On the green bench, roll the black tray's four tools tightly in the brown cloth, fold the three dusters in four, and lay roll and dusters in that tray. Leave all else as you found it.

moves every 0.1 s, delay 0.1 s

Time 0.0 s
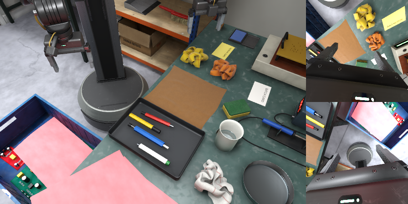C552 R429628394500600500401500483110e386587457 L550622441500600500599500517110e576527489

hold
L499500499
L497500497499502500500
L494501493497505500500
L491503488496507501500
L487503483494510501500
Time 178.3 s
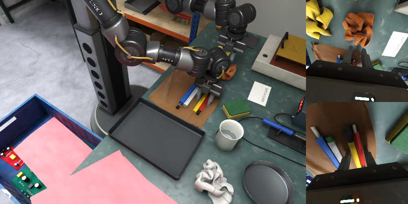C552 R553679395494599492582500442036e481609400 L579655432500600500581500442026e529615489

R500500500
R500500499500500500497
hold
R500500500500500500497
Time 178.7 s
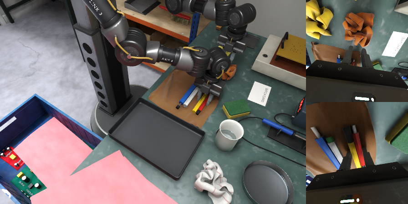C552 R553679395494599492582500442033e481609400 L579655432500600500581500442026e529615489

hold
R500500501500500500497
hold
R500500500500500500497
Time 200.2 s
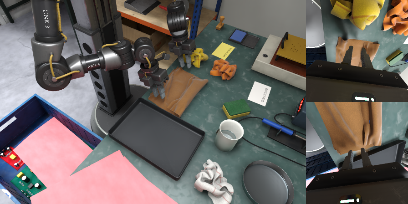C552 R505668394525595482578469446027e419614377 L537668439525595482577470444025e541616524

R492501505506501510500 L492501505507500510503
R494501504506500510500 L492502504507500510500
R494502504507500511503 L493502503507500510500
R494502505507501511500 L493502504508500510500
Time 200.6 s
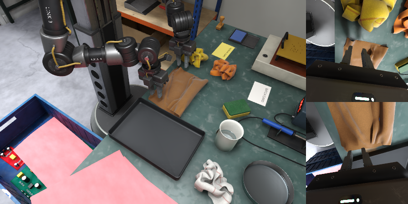C552 R502669397510599493581487443030e418619399 L534669441510599493581488442028e521621523

R496501505506501509500 L494501504507500508500
R498501503503500505500 L496500502503499504500
hold
L500500500500500500500
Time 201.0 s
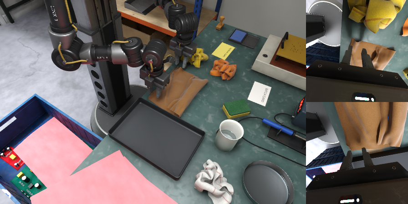C552 R500669398500600500582500442030e423621406 L531669443500600500582500442028e512622518

hold
hold
R497505502500500500497 L498506503
R494510504500500500496 L495511505500500500497
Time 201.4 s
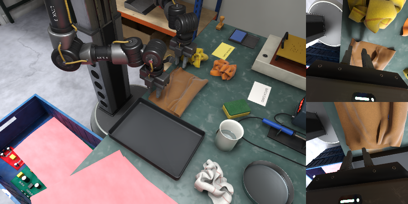C552 R500670398500600500582500442030e423621406 L531670443500600500581500442028e512622518

R492512505 L494512506
R492511504 L495510505
R494510503 L496510504
R497509502 L497509502
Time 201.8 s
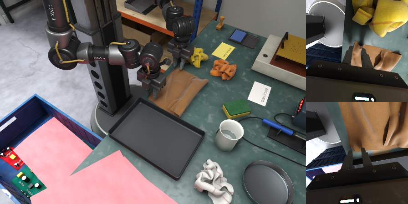C552 R497675400500600500582500442026e420620408 L529675445500600500581500442025e510622520

R499508501 L499508501
R500507500500500500497 L500506500
R500506500 L500506500500500500497
R500505500 L500505500
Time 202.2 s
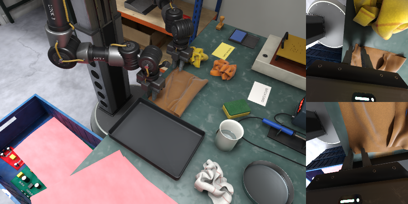C552 R496678400500600500582500442023e420620409 L529678445500600500581500442025e510622521

R500505500 L500505500
R500504500 L500504500
hold
R500502500500500500497 L500502500500500500497
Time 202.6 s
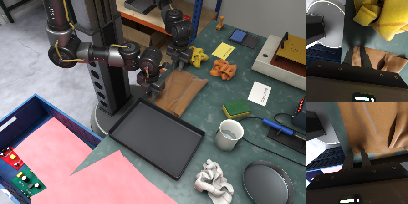C552 R496679400500600500582500442023e420620410 L529679445500600500581500442022e509621520

L501502500
R501502499500500500493 L502502499500500500495
R503502498
R504502498500500500495 L503502498500500500496
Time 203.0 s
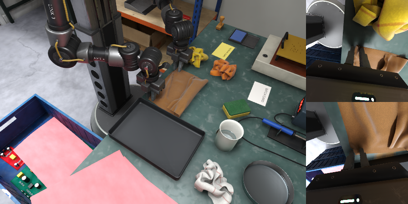C552 R496679400500600500582500443017e420621410 L529679445500600500581500442015e509622520

R504502497
R504502497500500499496 L504502498500500500497
L504502498
R503502498499500500497 L504502498500500500497
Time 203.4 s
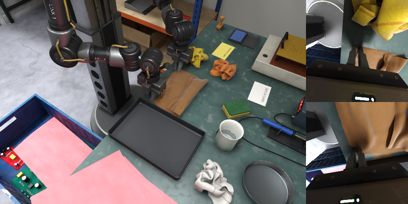C552 R497679400500600500582500443008e421621411 L529679445500600500581500442009e509622519

R504502497 L504502497
R503502497500501500497 L504502497
R503502497 L505502497
R503502497 L504502498500499499497
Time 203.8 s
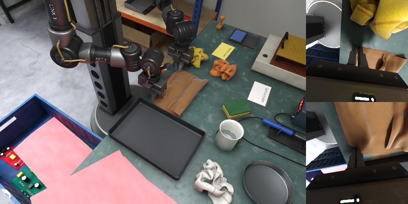C552 R498679399500600500582500442002e422621410 L530679444500600500581500442007e509622518

R503502498500500500504
hold
hold
hold
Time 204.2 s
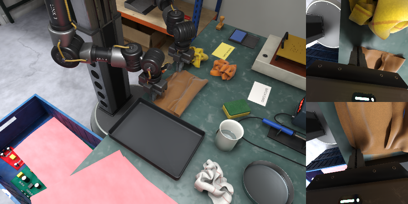C552 R498679399500600500582501442003e422621410 L531679444500600500582500442003e510622518

hold
L502502499500500500497
R502500498 L502500499
R502495498 L501495500
R501489498 L501490500500500500504
R500486499 L500486501
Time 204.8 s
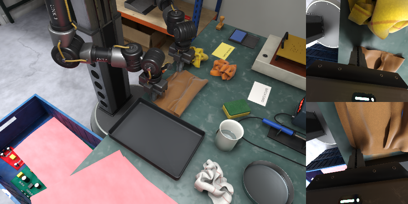C552 R499678399500600500582500442002e422621410 L531678444500600500582500442003e510622518

R501484499 L501484501
R503482497 L503482500
R505481496 L505481497500500500500e509499497
R506481495 L507481496
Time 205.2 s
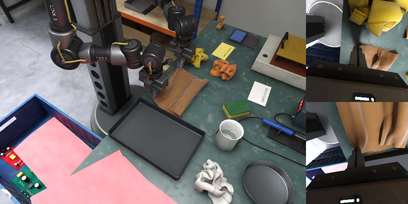C552 R499671398500600500582500442002e423621408 L532671444500600500582500442003e511622518

R507480493 L510480495
R510479492 L511480493
R512481491 L513481492
R514483490 L515483491
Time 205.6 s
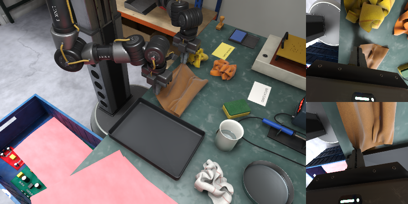C552 R503662395500600500582500442002e429621405 L536662441500600500582500442003e516621514

R514486490 L515485491
R513488490 L514488491
R512491490 L513491492
R512492491 L513492492
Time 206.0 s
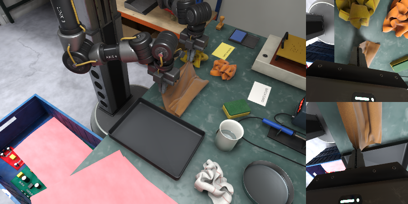C552 R509656391500600500582500442002e436621403 L542656437500600500582500442003e519620507

R512493491 L513493492
R512495491499500500500 L512496492
R509498493 L509498494
R504499497 L505499497
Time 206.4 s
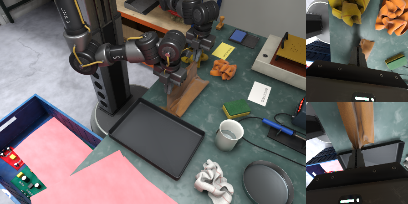C552 R514653387500600500582500442002e442621401 L547653433500600500582500442003e521620503

hold
hold
hold
hold
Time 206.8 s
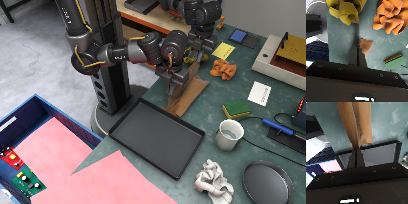C552 R515653387500600500582500442002e442621401 L548653433500600500582500442003e521619502

hold
R504498496 L505498498
R509496493 L509496495
R511497492 L511496493
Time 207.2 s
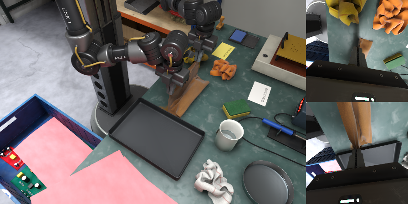C552 R516652386500600500582500442002e444620400 L549653432500600500582500442003e522619501

R511498492 L512498492
R511498492 L512499492
R511499492 L512499493
R512501491 L512500493
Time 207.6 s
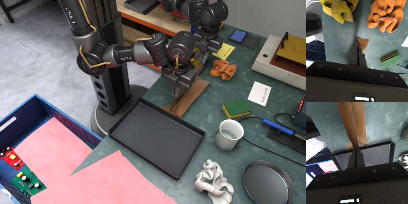C552 R520652383500600500582500442002e448620399 L553652429500600500582500442003e524618497

R512503491 L513502492
R512504491 L513504492
R512505491 L513505492
R512507491 L513507492
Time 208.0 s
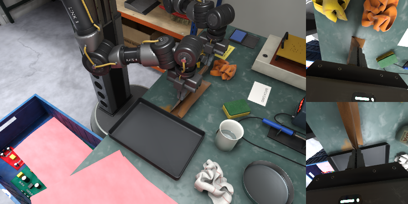C552 R525653379500600500582500442002e453619398 L558653425500600500582500442003e526617493

R512509491 L513508492
R512511492 L513511492
R512513492 L513513492
R511515492 L511515493
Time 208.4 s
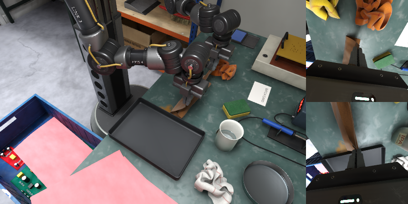C552 R531657375500600500582500442002e459617398 L564657421500600500582500442003e528615488

R508516493 L509515494
R505515496 L506515496
R503513497 L504513498
R503512498 L503512499
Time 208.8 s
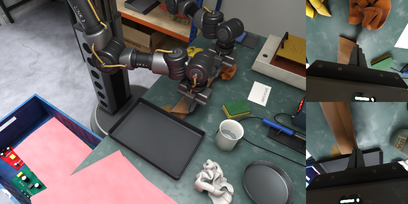C552 R534663373500600500582500442002e462617398 L567663419500600500582500442003e528614486

R502511499 L503511499
R501510499 L502510499
R500509499 L501508500
R500505499 L500505500
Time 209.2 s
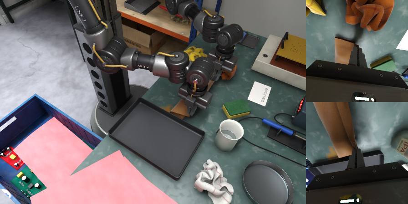C552 R535668372500600500582500442002e462617399 L568668418500600500582500442003e528614485

hold
hold
hold
hold
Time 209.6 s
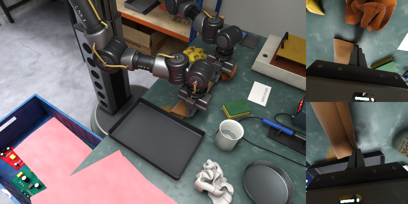C552 R535669372500600500582500442002e462616399 L568669418500600500582500442003e528614485

R500506500 L500506501
R499511500 L500511501
R498512501 L499512501
R498510501 L499511502
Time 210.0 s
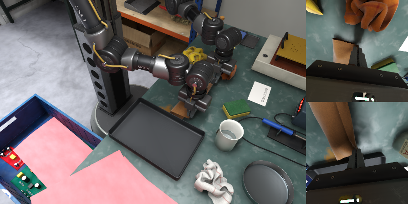C552 R535671372500600500582500442002e463617399 L568671418500600500582500442003e528614485

R498509501 L498509502
R498508501 L498508502
R497507502 L498508502
R497506502 L497507503
